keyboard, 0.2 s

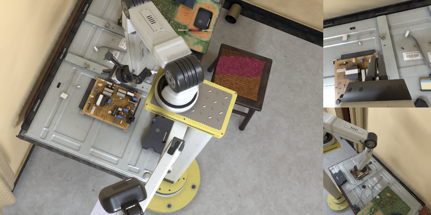R 29 1852 835, -67 68 29, 40 0 92, 5. Camera 1963, 13 93 35, 99 -14 0

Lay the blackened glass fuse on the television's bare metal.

> a3 w45 e8 x1
